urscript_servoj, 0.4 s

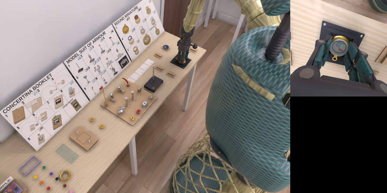R joints 113 21 -2 105 -49 -8 21, 630 -390 42, 1 0 -100, -12 99 0, 42. Torso joints 845. Camera -71 739 1324, 41 -44 -80, -73 -68 0
servoj([1.9645, 0.3693, -0.0306, 1.8404, -0.8506, -0.1412, 0.3670])
rq_move(160)
set_torso([0.845])

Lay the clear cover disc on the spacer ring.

servoj([1.9627, 0.3688, -0.0291, 1.8387, -0.8498, -0.1421, 0.3671])
rq_move(126)
